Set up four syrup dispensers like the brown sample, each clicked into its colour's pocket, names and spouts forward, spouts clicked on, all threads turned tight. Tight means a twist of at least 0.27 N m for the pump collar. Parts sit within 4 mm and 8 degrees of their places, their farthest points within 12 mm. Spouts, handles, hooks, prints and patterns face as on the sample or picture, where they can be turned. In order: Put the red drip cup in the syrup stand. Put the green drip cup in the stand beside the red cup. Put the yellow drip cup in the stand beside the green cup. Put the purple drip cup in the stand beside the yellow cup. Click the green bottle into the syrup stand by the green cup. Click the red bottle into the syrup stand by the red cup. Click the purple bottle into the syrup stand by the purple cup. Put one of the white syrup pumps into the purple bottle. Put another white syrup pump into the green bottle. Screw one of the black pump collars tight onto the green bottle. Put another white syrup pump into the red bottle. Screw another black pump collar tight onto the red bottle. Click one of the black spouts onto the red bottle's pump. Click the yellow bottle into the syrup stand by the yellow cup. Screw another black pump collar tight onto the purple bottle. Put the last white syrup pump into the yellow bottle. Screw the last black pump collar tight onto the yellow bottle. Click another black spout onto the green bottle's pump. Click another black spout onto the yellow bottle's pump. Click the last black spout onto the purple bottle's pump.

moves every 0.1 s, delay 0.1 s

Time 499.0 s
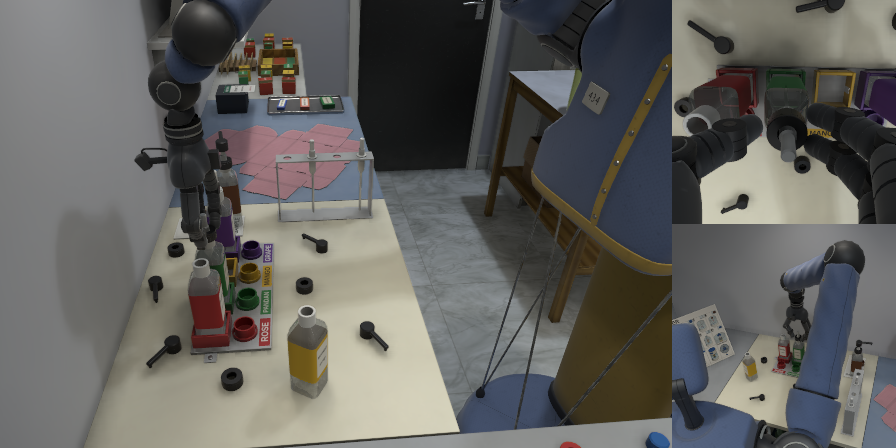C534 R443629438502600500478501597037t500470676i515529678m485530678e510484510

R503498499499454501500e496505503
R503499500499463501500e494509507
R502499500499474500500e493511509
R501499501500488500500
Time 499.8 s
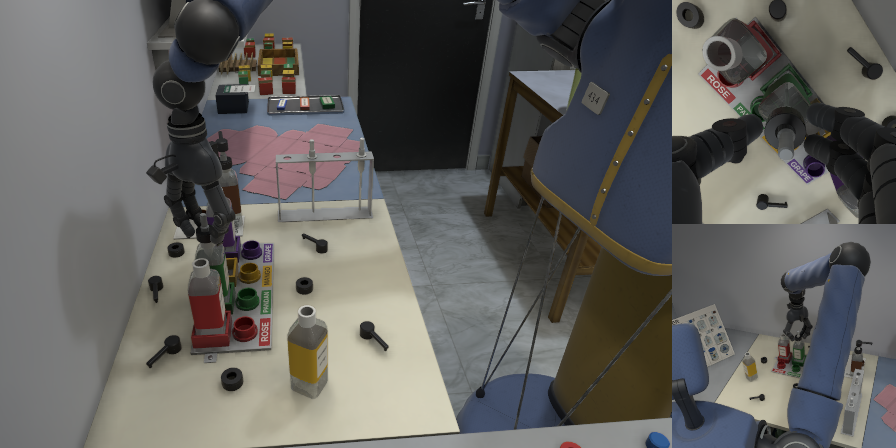C534 R443628438502600499422502563037t500470676i515529678m485530678e509485513

R501499499t500505500i500497500m500496500e494509503
R501499499500503500500t500504499i500497499e493512505
R501499500500509500500t500506498i500496499m500497499e493511505
R501499499500520500500t500509497i500494498m500494498
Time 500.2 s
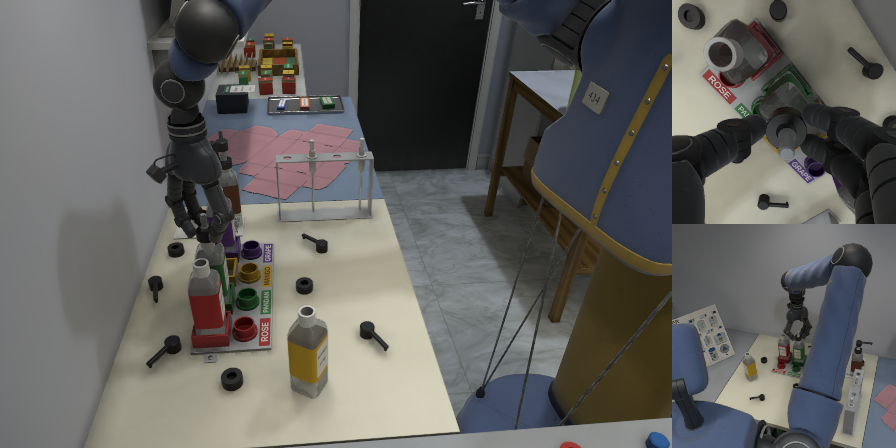C534 R443628438502600499424502565029t500474676i515525678m485526678e508488516

R501499500500537500500
R501500499500549500500t500509498i500495499m500493499
R501500500500554500500
R501499500501555500500i500494499
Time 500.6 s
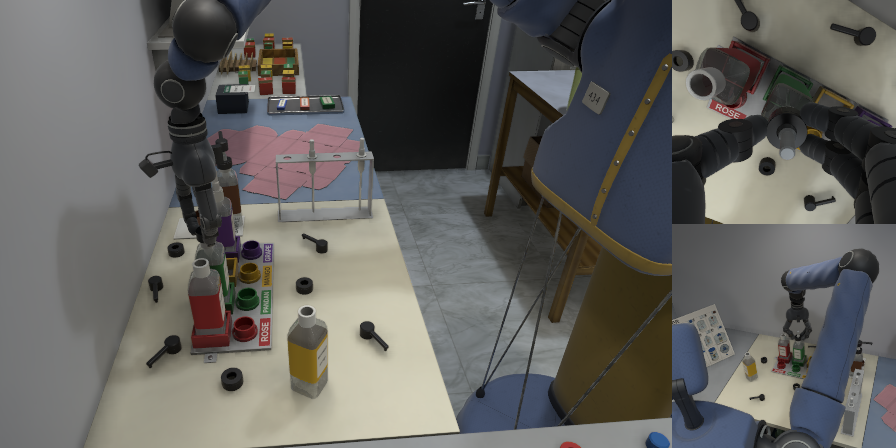C534 R443628438501600498470502595026t500476676i515523677m485525678e504495522

R501500500501553500500t500508497m500493498e490521509
R502500499500552500500m500494498
R502500500500553500500
R502500500500553500500e492520506
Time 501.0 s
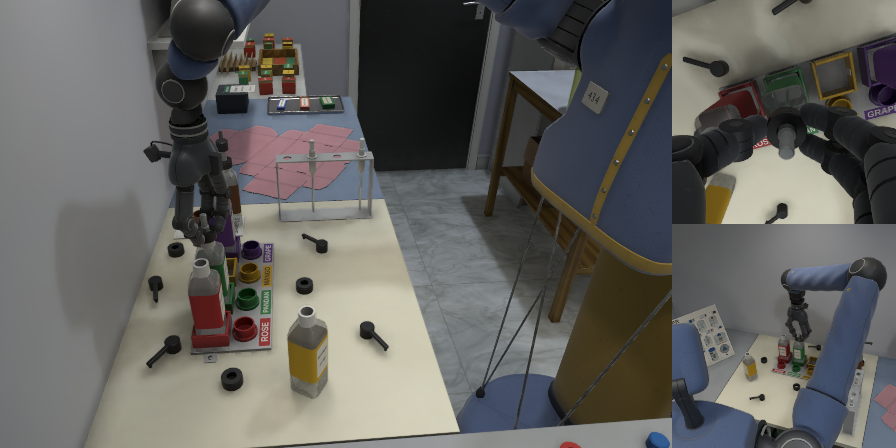C534 R443628439499600498546502589026t500475676i515522678m485524678e500502528

R502500499500552500500
R502500499500551500500
R502500499500552499500e492520502
R502500499500552499500
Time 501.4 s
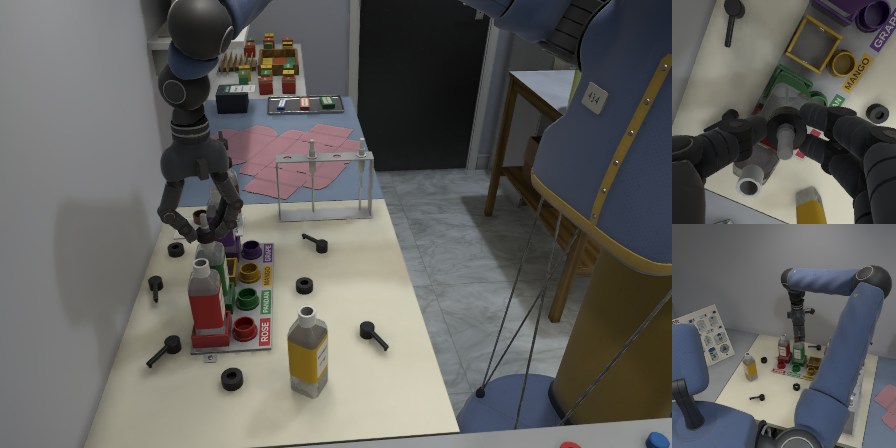C534 R443628439498600499594502534026t500475676i515522678m485524677e498509530

R503500498500553500500
R503500499501553500500e494518500
R502500499501552500500
R502500498500551500500
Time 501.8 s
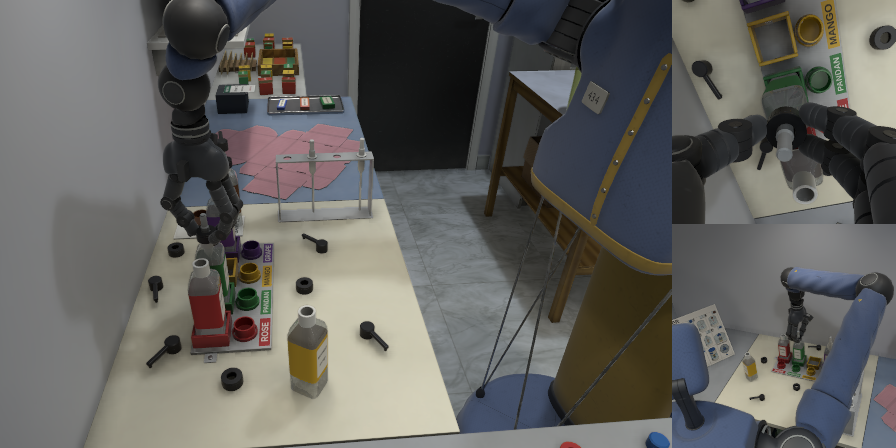C534 R443628439498600501591502459026t500475676i515522678m485524677e496516531

R502500498500552500500e495517500
R502500498500552500500
R502500498500553500500
R502500498500553500500e496515498
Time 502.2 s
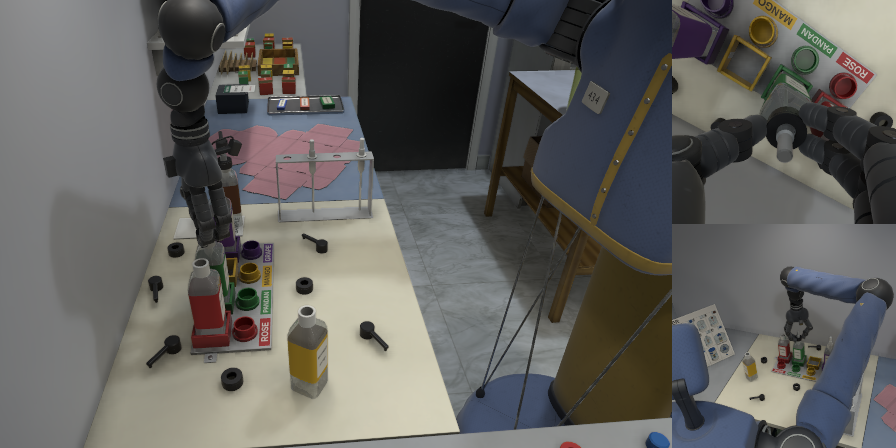C534 R443628439499600502538502408026t500475676i515522678m485524677e494522533

R502500497500552500500
R502500497500551500500
R502500498500548500500e496514498
R502500498500547500500e498506497
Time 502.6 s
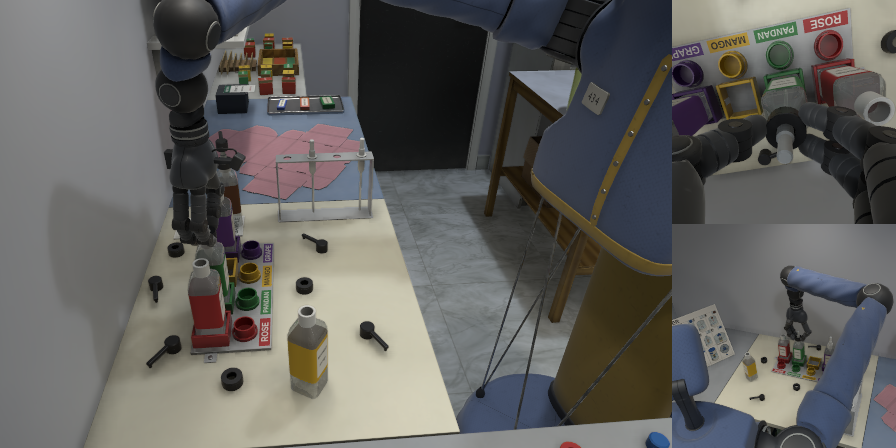C534 R444629439501600501465502406026t500475676i515522677m485524677e493527533

R501500498500546500500
R501500498500546500500e499502497
R501500498500541500500e502488494
R501500498500533500500e505478493
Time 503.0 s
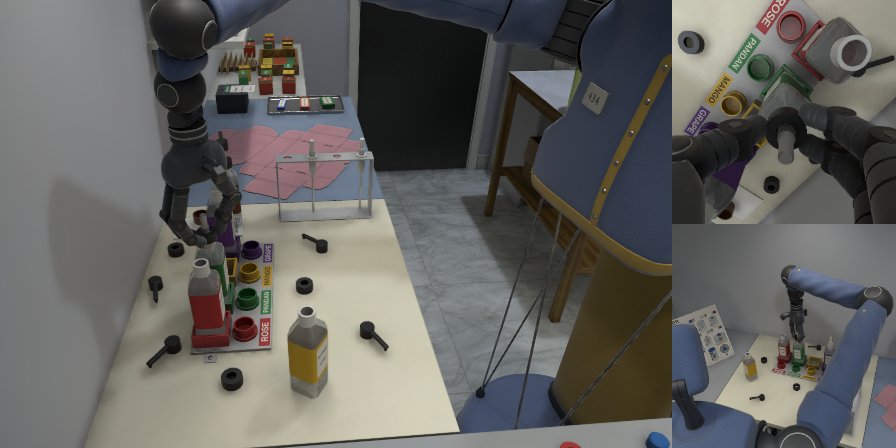C534 R444629439502600501415502448026t500475676i515522677m485524677e493525533

R501499498500522500500e504483494
R501499499500510500500
hold
hold
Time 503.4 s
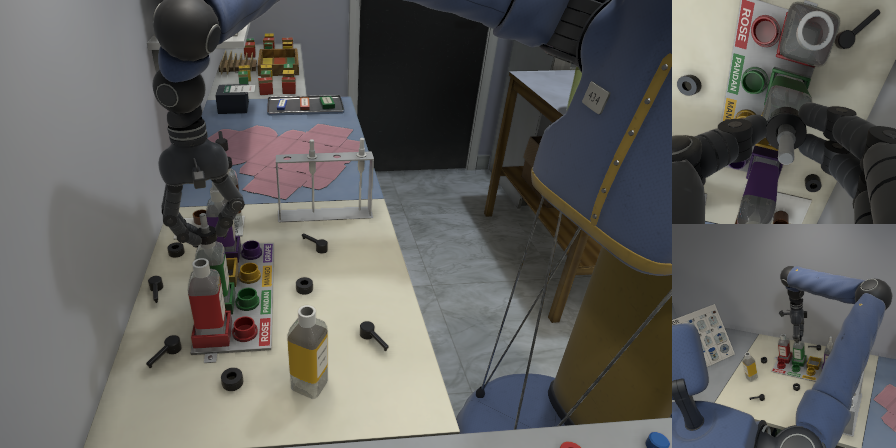C534 R444629439502600501404502472026t500475676i515522677m485524677e494520532

Rt500507498i500497499m500496499e500499496
R501499499500499500500t500502500i500499500m500499500e501495494
R501499499500493500500t500499500i500501500m500501500e501495494
R501499500500484500500t500498500i500502500m500502500
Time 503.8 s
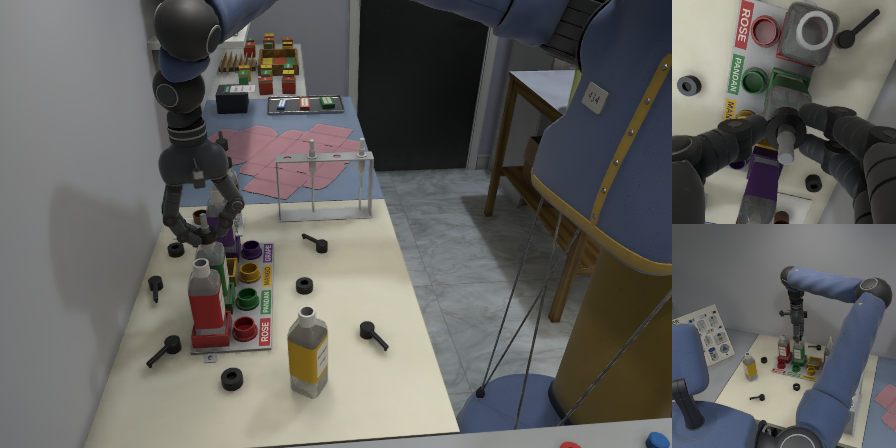C534 R444629439502600501404502471027t500474676i515522678m485524677e495518531

R501499500500469501500t500497500i500503500m500503500
R501498500500456501500m500503500e503488493
R502498500500448500500i500502500m500501500
R502497499500447500500i500503500m500501500e505484491
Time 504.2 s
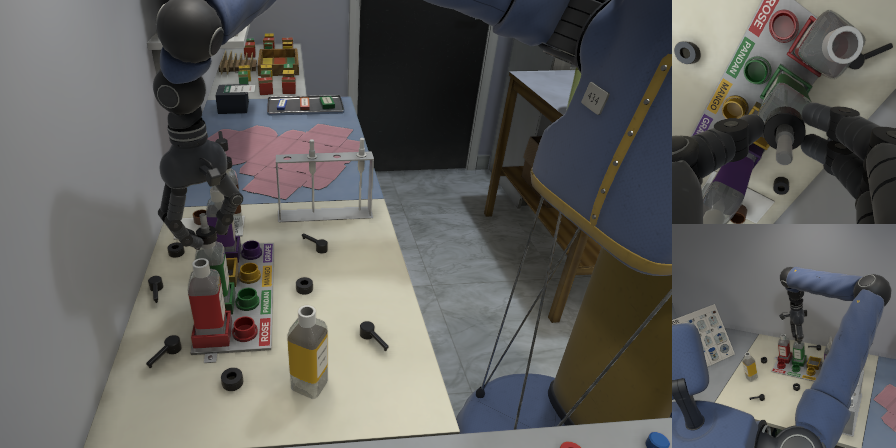C534 R443629439501600501430502429033t500471677i515525678m485528678e496513529

R501499500500448500500t500499500i500503500
R500498500500449500500m500501500e505486491
R500498500500448500500i500502500
R501497500500448501500e506484492
